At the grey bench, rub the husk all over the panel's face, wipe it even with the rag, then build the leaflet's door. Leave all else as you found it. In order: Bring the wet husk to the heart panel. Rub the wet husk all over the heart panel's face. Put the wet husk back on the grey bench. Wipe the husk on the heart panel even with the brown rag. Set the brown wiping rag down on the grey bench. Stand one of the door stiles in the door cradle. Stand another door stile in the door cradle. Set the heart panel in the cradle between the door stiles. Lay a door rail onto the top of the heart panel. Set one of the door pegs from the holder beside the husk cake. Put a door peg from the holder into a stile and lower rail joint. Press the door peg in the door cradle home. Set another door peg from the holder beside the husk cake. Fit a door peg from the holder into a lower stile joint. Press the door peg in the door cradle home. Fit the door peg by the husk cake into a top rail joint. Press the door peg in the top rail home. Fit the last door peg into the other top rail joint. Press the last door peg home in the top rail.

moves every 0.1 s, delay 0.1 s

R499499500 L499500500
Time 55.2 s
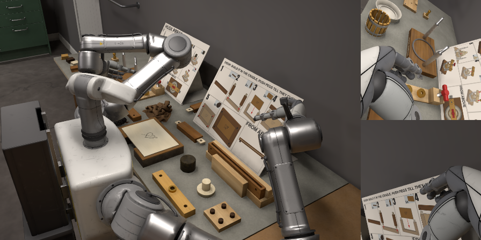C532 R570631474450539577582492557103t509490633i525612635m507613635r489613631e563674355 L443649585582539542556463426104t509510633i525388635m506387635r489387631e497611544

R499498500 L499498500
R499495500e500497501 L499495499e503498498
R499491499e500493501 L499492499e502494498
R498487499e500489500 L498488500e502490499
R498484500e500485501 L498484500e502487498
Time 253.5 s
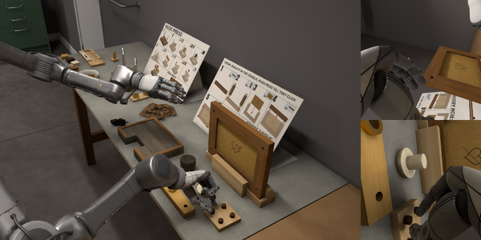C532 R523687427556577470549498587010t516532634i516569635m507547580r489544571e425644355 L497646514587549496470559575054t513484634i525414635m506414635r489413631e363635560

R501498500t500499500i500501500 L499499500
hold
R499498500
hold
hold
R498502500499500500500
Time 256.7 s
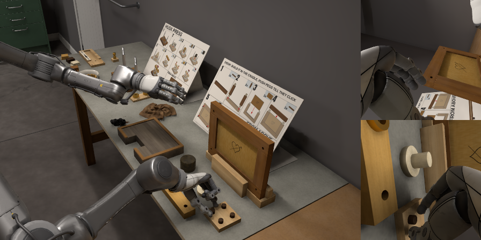C532 R524689427556577469549500587012t515530634i516571635m507547580r489544571e425645356 L497646514587549496470559575054t513484634i525414635m506414635r489413631e363635560

hold
R498500499499500500500
R498501499
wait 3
Rt501503500i500498500
Rt501505500i500496500
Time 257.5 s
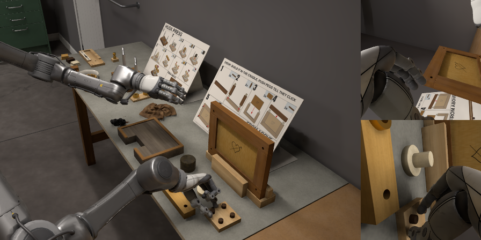C532 R524689427556577468549501587011t515531634i516570635m507547580r489544571e425645356 L497646514587549496470559575054t513484634i525414635m506414635r489413631e363635560

hold
Rt500504500i500496500
Rt500503500i500496500
Rt500503500i500496500
Rt500499500i500499500
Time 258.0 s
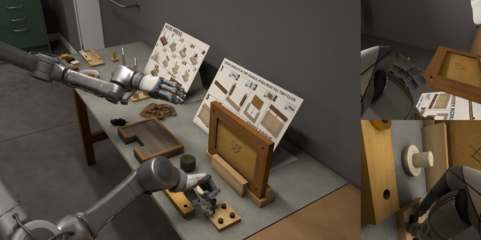C532 R524689427556577468549501587003t516536634i517565636m507547580r489544571e425645356 L497646514587549496470559575054t513484634i525414635m506414635r489413631e363635560

Rt500504499i501496499m500500499
Rt501509497i502491497m500500497r500500497
Rt501513496i502488496m500500496
Rt501512496r500500497
Rt501512496m500500497r500500497
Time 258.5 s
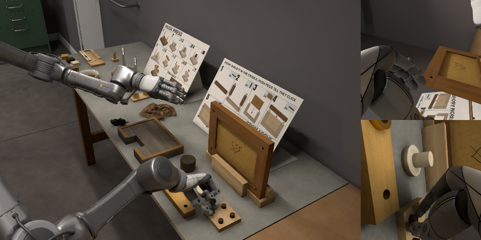C532 R524689427556577468549501587001t516538634i517564635m507547577r489544568e425645356 L497646514587549496470559575054t513484634i525414635m506414635r489413631e363635560

Rt501512496m500500497r500500497
Rt501511497m500500497r500500497
Rt501511497m500500497r500501497
R499496501t501511497m500500497r500501497
R499492500t501512496m500500497r500501497
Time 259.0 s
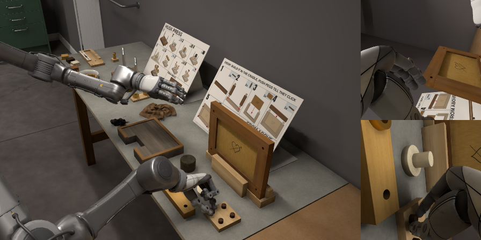C532 R524689427556577468549501587001t516538634i517564635m507547572r489545563e425645356 L497646514587549496470559575054t513484634i525414635m506414635r489413631e363635560

R499486500t501512496m500500497
R499482500t501508498i501492498m500500497r500501498
R500480501503502501500t500504499i500496499m500501498r500501499
R502482501507507503500m500501500r500501501
R505485501512513504500m500500502r500500502
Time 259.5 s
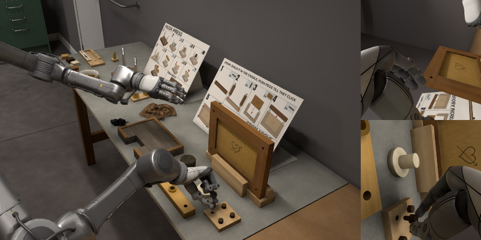C532 R524681427553579470553497585002t516537634i517564636m507548569r489546561e427642355 L497646514587549496470559575054t513484634i525414635m506414635r489413631e363635560

R507491501517518505500
R509495501519520506500t501505498i501494498
R509496501520521506500t500507498i501493497
R508496501520521506500t501508498i502492497m500501499r500500499
R508497501520521506500t501510497i502491497m500501498
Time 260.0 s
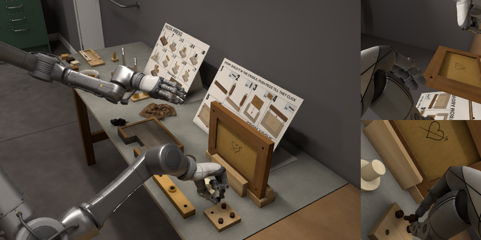C532 R529679428534593485581480556002t516537634i517564635m507548570r489546562e425650366 L498646514587549496470559575054t513484634i525414635m506414635r489413631e363635560

R508497500520521506500t501511497i501490497r500501498
R508497500519521506500t501512496i501489496
R508497500519521506500t501512496m500500499
R508498500519521506500t501511496
R508498500520521506500t501511497e500506525
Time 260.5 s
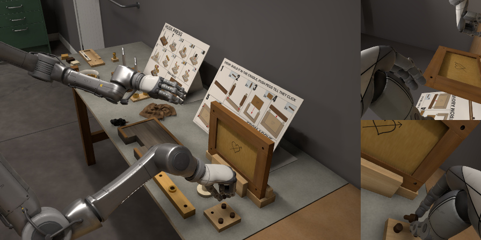C532 R533678429520597511597479512002t517538634i517564635m507549568r489547560e423656379 L497646514587549496470559575054t513484634i525414635m506414635r489413631e363635560

R507498500520521506500e501505524
R507498500519521506500
R507498501519521506500
R506498501519521506500t500505498i501495499
R506498500518520505500t499494502i499508503m499498513r500497511
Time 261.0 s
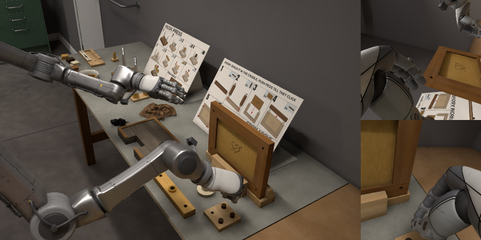C532 R538678430518590540595495468000t518545632i518557633m507549568r489547560e423659392 L498646514587549496470559575054t513484634i525414635m506414635r489413631e363635560

R503499500512512503500t499498502i499505503
R500499501504504501500t500499502i499502502
Rt500503501i500497501m500501502
Rt501504500i501495500
R499498500500500500500i501494500
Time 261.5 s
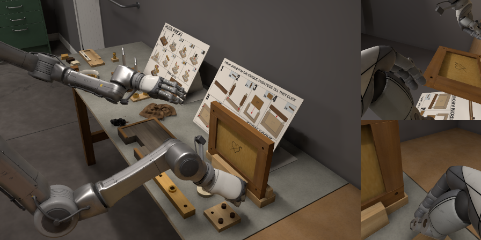C532 R539678430520586547590502458000t517544635i518560636m506547580r489544571e423659396 L497646514587549496470559575054t513484634i525414635m506414635r489413631e363635560

Rt501505498i501494498
Rt501510497i501490496m500500497r500500497
Rt501507498i501493498
R498496500497496499500t500504499i500497499
R497492499494491498500t499495500i500504500m500500501r500500501
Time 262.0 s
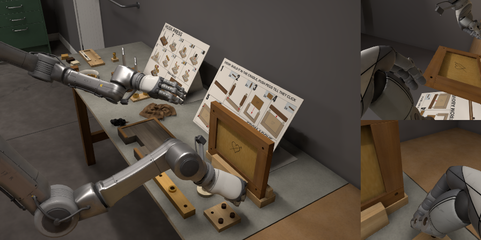C532 R539677430519587546591501459000t518545634i518557636m507547577r489544568e423659395 L497646514587549496470559575054t513484634i525414635m506414635r489413631e363635560

R496492497490485498500t498486500i499513500m500500503r500500503
R495496496486479497500t498486500i499513500
R495498495484476495500
R494499495484475495500
R494499496484475494500
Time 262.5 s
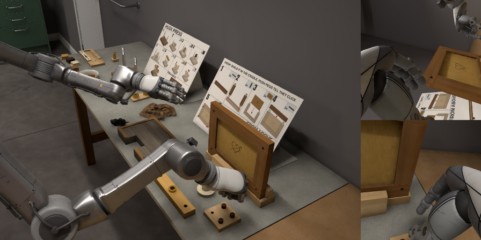C532 R537676428512595528599489497012t515531634i517571636m507547580r489544571e426655382 L497646514587549496470559575054t513484634i525414635m506414635r489413631e363635560

R494499496484475494500
R493499496485475493500
R492499495485476492500
R492499495485476491500
R492499496485475491500
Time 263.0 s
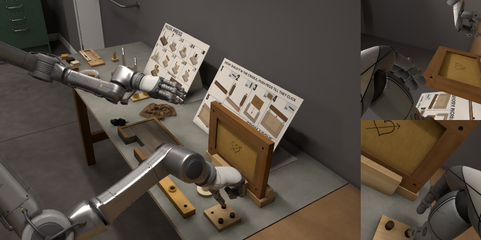C532 R534676425517598507590482540012t515530634i517571636m507547580r489544571e428649370 L497646514587549496470559575054t513484634i525414635m506414635r489413631e363635560

R492500496485476491500
R492500495485476490500
R492501495486476489500
R492501495486476488500
R492500495486477488500
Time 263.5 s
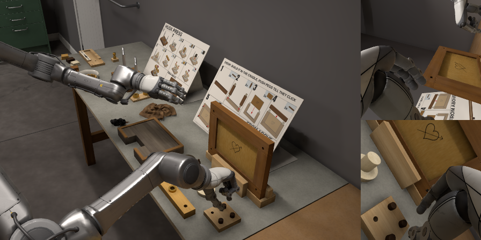C532 R531677421539592490555486583012t515530634i517571636m507547580r489544571e429639353 L497646514587549496470559575054t513484634i525414635m506414635r489413631e363635560

R491501494486477487500
R491501494487477487500
R492501493487478487500
R494500495491484490500
R497499498496493496500
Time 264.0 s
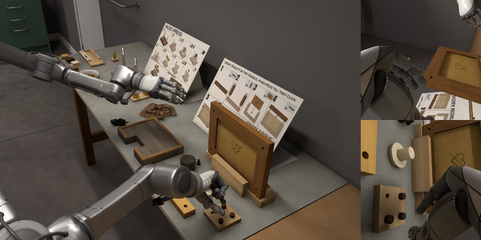C532 R529677418563577490517499599012t515530634i517571636m507547580r489544571e428629342 L497646514587549496470559575054t513484634i525414635m506414635r489413631e363635560

R498499500
hold
Ri499500500
R499505500t500499500i500501500
R499513500i500501500
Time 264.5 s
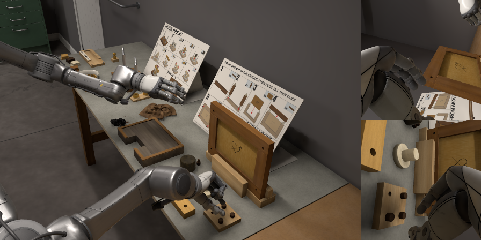C532 R529678417563577490516500599012t515530634i516571636m507547580r489544571e428629341 L497646514587549496470559575054t513484634i525414635m506414635r489413631e363635560

R499518501
R498519501
R498513501500500499500
R498505500
hold
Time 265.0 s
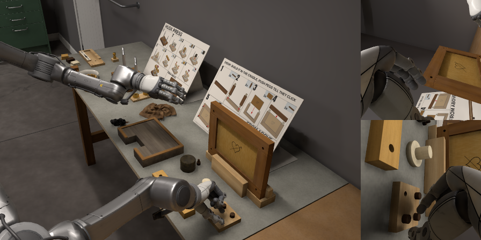C532 R529687418563577490516500599013t515530634i517571636m507547580r489544571e427633344 L498646514587549496470559575054t513484634i525414635m506414635r489413631e363635560

hold
R499502501
R499505501
R499507501
R499506500
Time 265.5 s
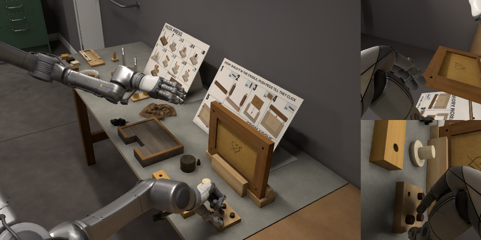C532 R529688418564577490516500599013t515530634i517571636m507547580r489544571e427634344 L497646514587549496470559575054t513484634i525414635m506414635r489413631e363635560

R499503500
hold
hold
Rt500502500i499498500
Rt501505500i500495500
Rt501505500i500494500
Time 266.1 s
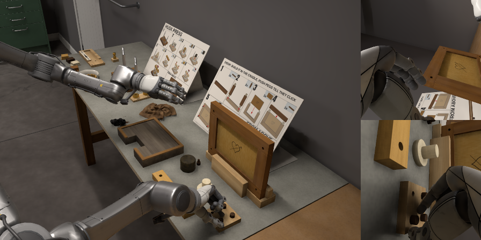C532 R529690418564577490516500599010t515532634i516569636m507547580r489544571e427635345 L497646514587549496470559575054t513484634i525414635m506414635r489413631e363635560

Rt501505500i501494500
Rt501504500i501494500
Rt501504500i501494500
Rt500501500i500497499
Rt501506498i501493497m500500499r500500499
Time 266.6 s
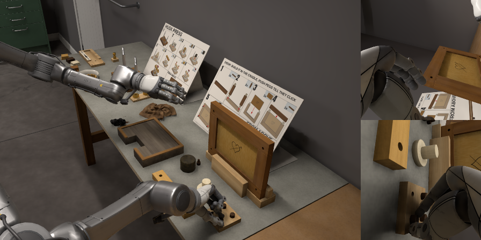C532 R529690418564577490516500599003t516536635i517564637m507547580r489544571e427635345 L497646514587549496470559575054t513484634i525414635m506414635r489413631e363635560

Rt501511496i502489495m500500496r500500497
Rt501508498i501493498
Rt500506499i500495499m500500497r500500497
Rm500500497r500500497
Rt500506498m500500497r500500497
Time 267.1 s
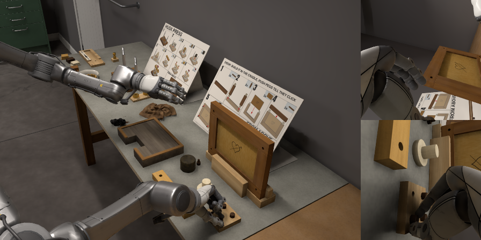C532 R529690418564577490516500599003t516536635i517563636m507548576r489544567e427635345 L497646514587549496470559575054t513484634i525414635m506414635r489413631e363635560

Rt500506498i501494498m500500497r500501497
hold
hold
R499496500
R498494500
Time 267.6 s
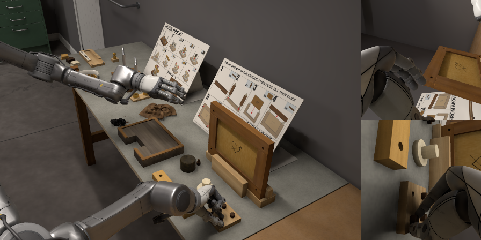C532 R529690418564577490516500599003t516536634i517563636m507548573r489545564e427635345 L497646514587549496470559575054t513484634i525414635m506414635r489413631e363635560

R498494500
R499497500
hold
hold
hold
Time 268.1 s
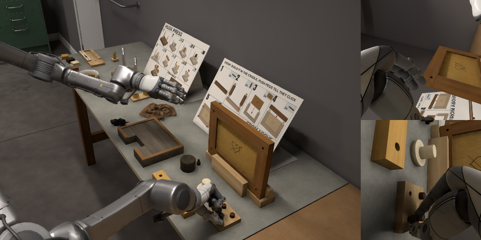C532 R529689418564577490516500599003t516536634i517563635m507548573r489545564e427634345 L497646514587549496470559575054t513484634i525414635m506414635r489413631e363635560

R498500500
R498501500
R499501501
R499501501
hold
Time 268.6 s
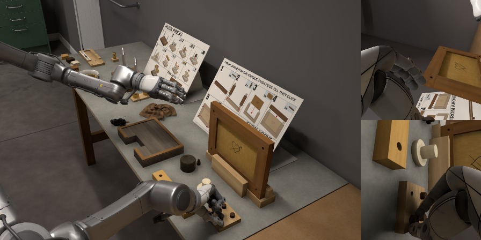C532 R529690418564577490516500599003t516536634i517563635m507548573r489545564e427634345 L497646514587549496470559575054t513484634i525414635m506414635r489413631e363635560

hold
R498499500
hold
hold
hold
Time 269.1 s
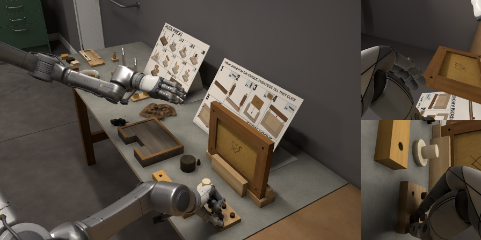C532 R529690418564577490516500599003t516536634i517563635m507548573r489545564e427634345 L497646514587549496470559575054t513484634i525414635m506414635r489413631e363635560

Rt500503499i500498499m500500499
Rt500501500i500499500m500501500
Rt500499500i500501500m500500501
Rm500500501
Rt500499500i500501500
Rt500499500i500501500m500500499
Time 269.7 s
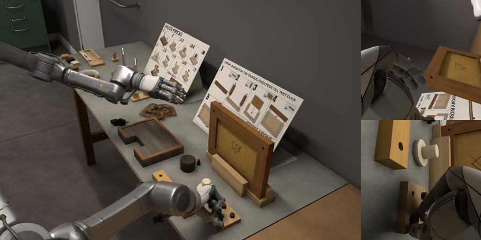C532 R529690418564577490516500599005t516534635i517564636m507548574r489545564e427634345 L497646514587549496470559575054t513484634i525414635m506414635r489413631e363635560

Rt499496500i499505500
hold
Rt500498500m500499502r500499502
Rt500501500m500500502r500499504
Rm500500502r500499505
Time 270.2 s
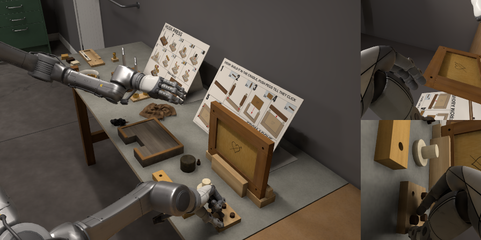C532 R529690418564577490516500599011t515531635i516569636m507547574r489544565e427634345 L497646514587549496470559575054t513484634i525414635m506414635r489413631e363635560

R498498501m500500502r500500504
R497499501m500500502r500500503
Rm500500502
Rm500500502
Rm500500502
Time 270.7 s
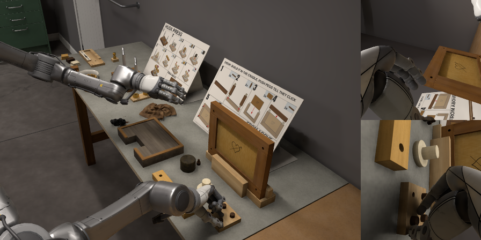C532 R529690418564577490516500599010t515532635i516569636m507547578r489544571e426635345 L497646514587549496470559575054t513484634i525414635m506414635r489413631e363635560

Rm500500502
Rt501505500i501495500m500500503
Rt501506500i501494500
Rt501506500i501494500
Rt501505500i501493500
Rt500504499i500495499m500500499
R499499500t501508497i501491497m500500497r500500498
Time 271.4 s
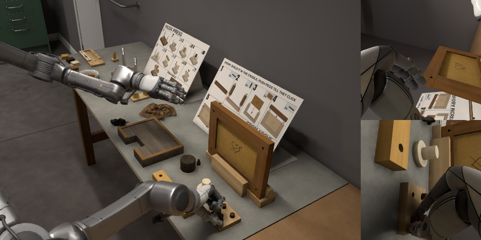C532 R529690418564576490516500599003t516537635i517565637m507547581r489544571e426635345 L497646514587549496470559575054t513484634i525414635m506414635r489413631e363635560

Rt501512496i502488495m500500496r500500497
Rt500508497i501493497r500500497
Rt500506498i501494498m500500497r500500497
Rt500506498m500500497r500500497
Rt500506498m500500497r500500497
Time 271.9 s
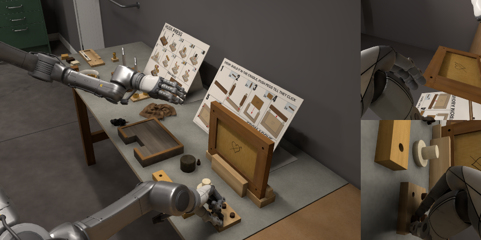C532 R529690418564577490516500599002t516537634i517564636m507548576r489544567e426635345 L498646514587549496470559575054t513484634i525414635m506414635r489413631e363635560

Rt500506498i501494498m500500497r500501498
hold
R498496500
R498491500
R499487500
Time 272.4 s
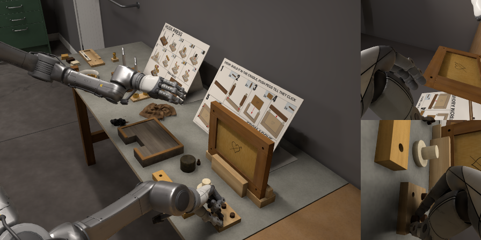C532 R528689418564577490516500599002t516537634i517564635m507548572r489545564e426634344 L498646514587549496470559575054t513484634i525414635m506414635r489413631e363635560

R499486500
R499489501
R499494501
hold
hold
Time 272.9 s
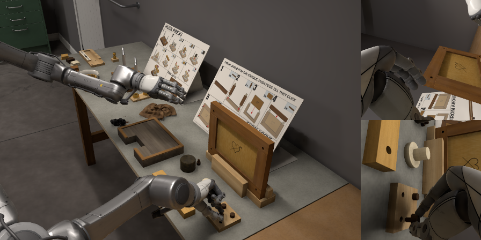C532 R529685418564577490516500599002t516537634i517564635m507548572r489545564e427632343 L497646514587549496470559575054t513484634i525414635m506414635r489413631e363635560

hold
R499489500501502501500
R500481501503504502500
R502484503509510504500
R505492504515517507500
R506496504518520508500t500507498m500500499r500501499
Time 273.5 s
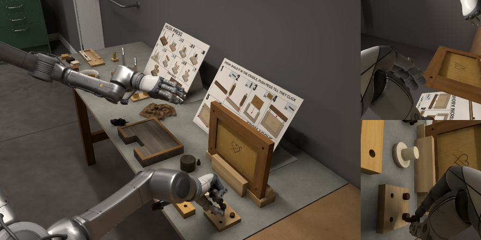C532 R529680418560579490524494597002t516537634i517564635m507548572r489545564e427633344 L497646514587549496470559575054t513484634i525414635m506414635r489413631e363635560

R506497504518521509500t500508498i501492498m500500498
R506497504518521509500t500510497i501491497m500500497r500501498
R506496505518521508500t501511497i502490497m500501497r500501498
R506497505518521508500t501512496i502489496r500501498
R506497504518521508500t501513496i502488496
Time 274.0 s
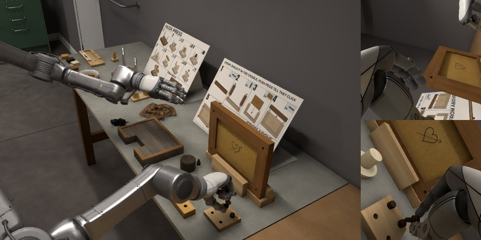C532 R533679421543591500561472574002t516537634i517563635m507548569r489546562e422646356 L497646514587549496470559575054t513484634i525414635m506414635r489413631e363635560

R506497504518521508500t501513496r500500499
R506497504517521508500t501513496m500500499
R505497504517521508500t501513496
R505498504518521509500t501513496
R505498504518521509500t501513496
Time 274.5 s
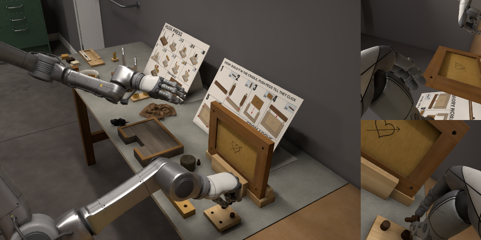C532 R536678424529594520590466529002t516538634i517563635m507549568r489546561e419658377 L497646514587549496470559575054t513484634i525414635m506414635r489413631e363635560

R505498504517521509500t501513496
R506498504517521508500t501513496
R505498504518522508500t501513496
R505498504518522509500t501513496
R505498504517521509500t501513496
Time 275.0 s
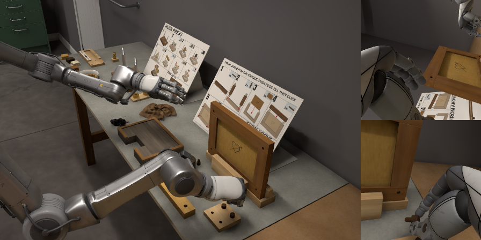C532 R539678426525587541596481482002t516538634i517563635m507549568r489546561e418662396 L498646514587549496470559575054t513484634i525414635m506414635r489413631e363635560

R504498504517521508500t501513496
R504498504518521509500t501513496e506496521
R504498505518521509500t501513496e508495507
R504498504517521509500t501513496e509495503
R504498504517521509500t501513496e509495506
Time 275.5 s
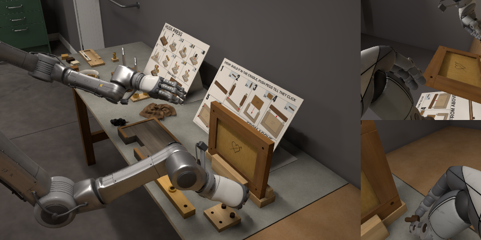C532 R542678429530575559582510444002t516538634i517563635m507549568r489546561e421660405 L497646514587549496470559575054t513484634i525414635m506414635r489413631e363635560

R504498505518521509500t501513496e509494506
R504499505518521509500t501513496e508493510
R504499504518521508500t501513496i502487496e509493510
R503500505517520508500t501513496e509494509
R504501505516518508500t501513496e510493506
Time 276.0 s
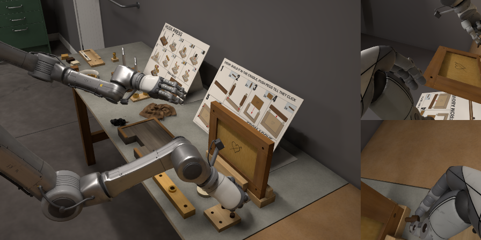C532 R546677432544559567552544427002t516538634i517564636m507549568r489546561e424658409 L497646514587549496470559575054t513484634i525414635m506414635r489413631e363635560

R507506506511512505500t501513496e511492505
R509512506505506503500t501513496
R509513507t501513496
R509509507t501513496
R505505504t501513496
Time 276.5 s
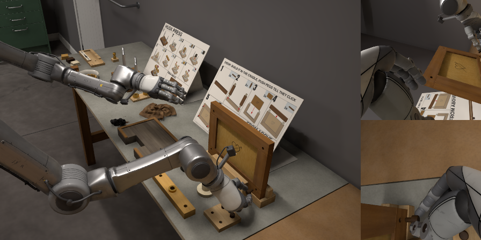C532 R551682435551554568537558427002t516538634i517563636m507549568r489546561e428654412 L498646514587549496470559575054t513484634i525414635m506414635r489413631e363635560

Rt501513496
Rt501511497i502489496
Rt500507498i501493497
Rt500505499i500494498m500500501r500500501
R499498501499500501500t500506498m500499502r500499502
